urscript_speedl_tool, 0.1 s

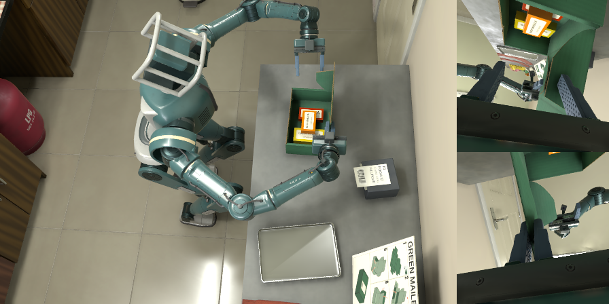R 162 1592 868, 13 32 94, -99 4 12, 6. L 107 1595 1097, -4 54 -84, 100 0 -4, 76. Base. Camera 2591, -11 89 44, 99 12 0

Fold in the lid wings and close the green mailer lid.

speedl(in_tool([0.002, 0.076, 0.003, 0.24, 0.01, -0.71]), a=5) # right
rq_move(254) # right
speedl(in_tool([0.031, -0.058, 0.026, 0.00, 0.00, 0.00]), a=5) # left
rq_move(80) # left
set_base([0.000, 0.000, 0.00])
